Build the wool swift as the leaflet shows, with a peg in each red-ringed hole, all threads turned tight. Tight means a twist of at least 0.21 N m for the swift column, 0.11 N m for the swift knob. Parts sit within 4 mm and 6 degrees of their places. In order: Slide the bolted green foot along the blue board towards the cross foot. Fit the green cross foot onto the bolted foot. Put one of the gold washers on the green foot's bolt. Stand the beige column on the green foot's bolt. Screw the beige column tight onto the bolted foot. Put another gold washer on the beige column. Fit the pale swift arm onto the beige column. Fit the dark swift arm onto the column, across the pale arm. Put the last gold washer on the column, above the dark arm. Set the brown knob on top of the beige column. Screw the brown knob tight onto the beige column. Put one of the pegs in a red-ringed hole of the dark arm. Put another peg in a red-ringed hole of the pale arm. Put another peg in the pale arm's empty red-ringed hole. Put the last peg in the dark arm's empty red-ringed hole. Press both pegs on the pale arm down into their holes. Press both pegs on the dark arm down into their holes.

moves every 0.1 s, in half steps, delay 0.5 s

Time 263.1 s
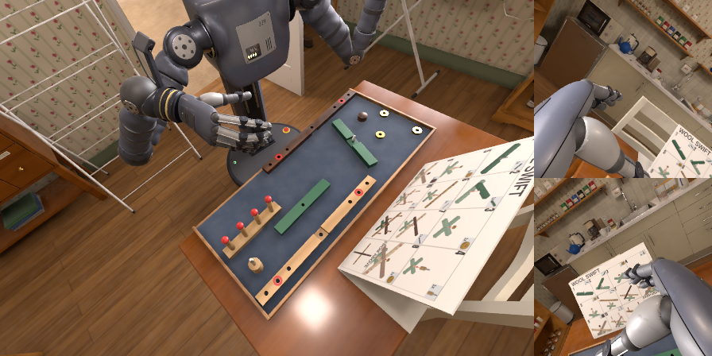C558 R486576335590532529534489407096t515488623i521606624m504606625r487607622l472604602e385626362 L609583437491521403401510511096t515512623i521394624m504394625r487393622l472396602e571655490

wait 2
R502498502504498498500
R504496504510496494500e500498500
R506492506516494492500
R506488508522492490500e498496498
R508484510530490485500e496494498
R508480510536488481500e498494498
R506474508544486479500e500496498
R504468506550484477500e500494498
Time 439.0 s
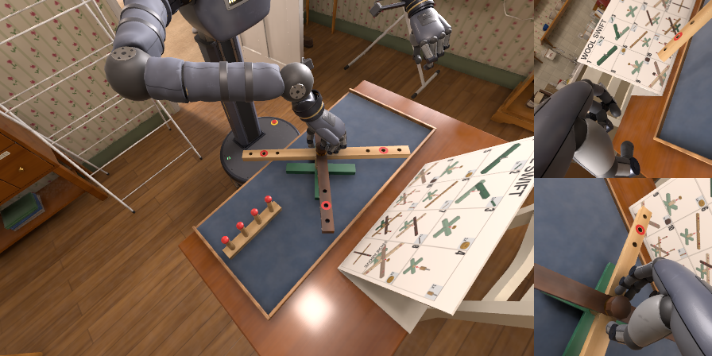C558 R521630353479598500598521497037t515521624i524573626m506573626r490541565l478540559e431562353 L598617404525593471501529596022t516479607i517428608m506457574r490460566l478461559e586570521

R498500502500396500500e558506517
R498502502500412500500
R498500500500436500500
R498500500500468500500
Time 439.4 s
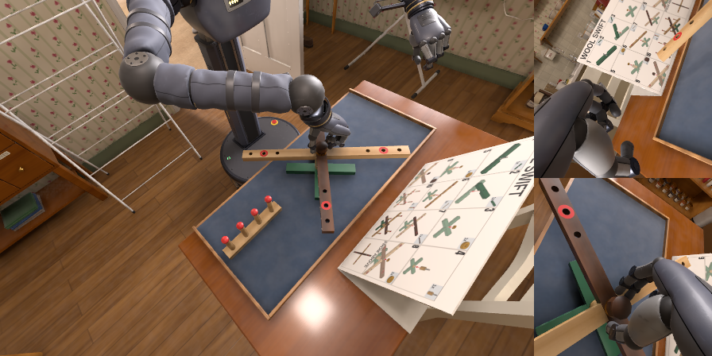C558 R522630353483598488581521555037t515521624i524573626m506573626r490540566l479539560e435565354 L598617404525593472501529596022t516479607i517428608m506457574r490460566l478461559e586572521

hold
hold
hold
Rt500505500i500494500m500494500
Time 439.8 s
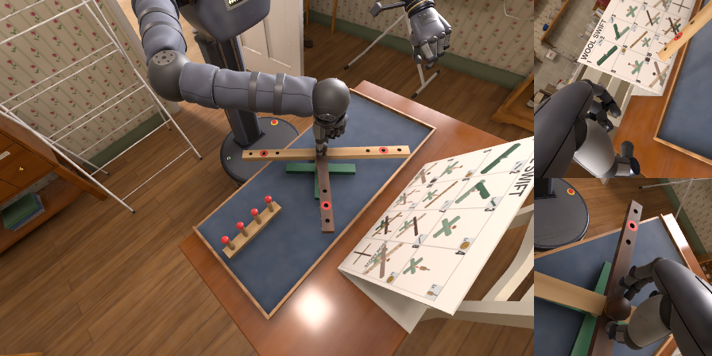C558 R522630354496598479522521595037t515521624i524573626m506573626r490540566l478539560e447567357 L598617404525593471501529596022t516479607i517428608m506457574r490460566l478461559e586571521

R500500498498498502500
R500500498t500505500i500494500m500494500
R500500498500500500500t500505500i500498500m500499500
Rt500504499i500497499m500497499
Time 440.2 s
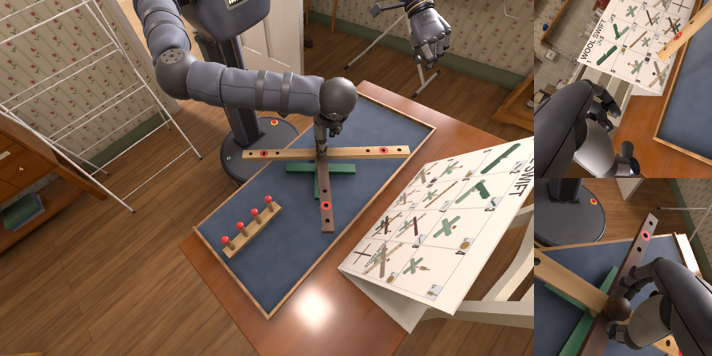C558 R521630354499598479508521597037t515521624i524573626m506573626r490540566l478539560e449567358 L598617404525593472501529596022t516479607i517428608m506457574r490460566l478461559e586571521

R500502498500506500500t500509498i499494498m500494498r500500498l501501498
R500504500500526500500t501513496i499491497m500491496r500500497
R502504500500554500500r500500497l501500497e470494489
R502502498500580500500m500493497r500500497l501500497
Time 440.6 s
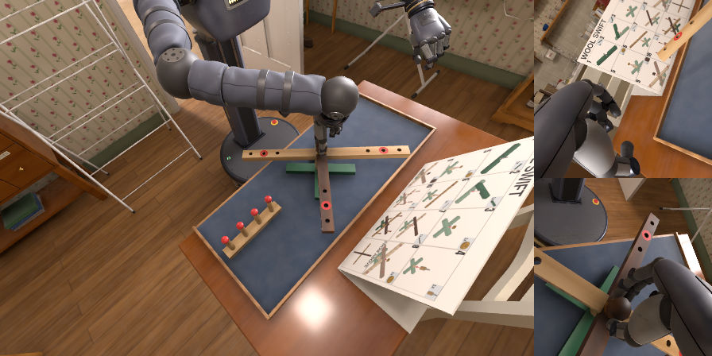C558 R521630353498598478507522597029t515525625i524568626m506569626r490540566l478539560e450567358 L598617404525593471501529596022t516479607i517428608m506457574r490460566l478461559e586571521

R502500496500598500500t502514497i498494499m500494499r500500497
R502502496500604500500t502513497r500500497l500500498
R502502496500606500500i498493498r500500497l500500498e448480489
R500502496498602500500
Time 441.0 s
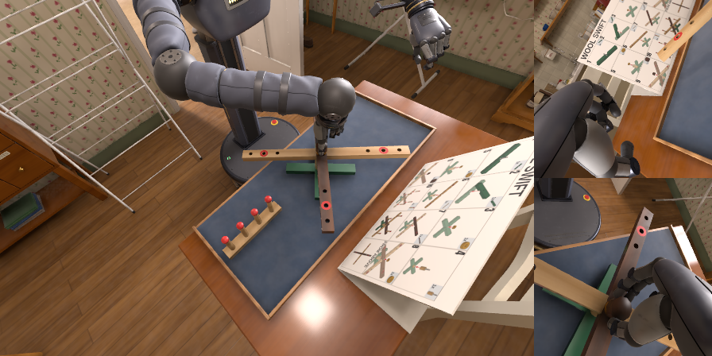C558 R521630354494598480527521594026t515526624i524566625m506567625r490540563l479540558e447567357 L598617404525593471501529596022t516479607i517428608m506457574r490460566l478461559e586571521

R500502496498596500500i499492498m500493498r500501498l500501498
R500502496500594500500
R498502496500592500500
R498502496500594500500r499501499l500501498
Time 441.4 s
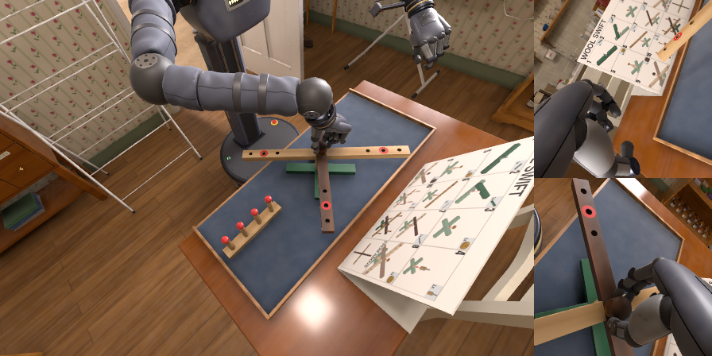C558 R522630353482598488579522558026t515526624i524567625m506568625r490540560l479539555e438566354 L598617404525593471501529596022t516479607i517428608m506457574r490460566l478461559e586571521

R498502496500596500500
R496502496500598500500
R496502498500604500500t501513497r500501499
R496502498500608502500e546502507
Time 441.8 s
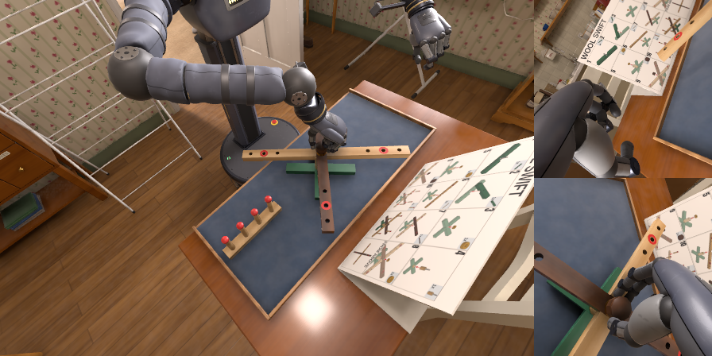C558 R522630353479598502597522491026t515526624i524567625m506567625r491541558l479540553e431561353 L598617404525593471501529596022t516479607i517428608m506457574r490460566l478461559e586571521

R496502498500608502500
R496502498500606500500
R496502500502606500500e550510513
R496502500502608500500
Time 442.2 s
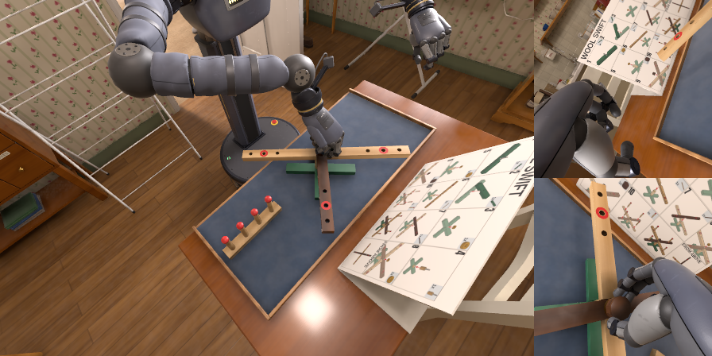C558 R522630353486598516567521429026t516526624i524567625m506567625r490541557l478541551e432559353 L598617404525593471501529596022t516479607i517428608m506457574r490460566l478461559e586571521

R496502502500608502500
R496502502502602502500e546518519
R498502502502586500500
R498502502500562500500
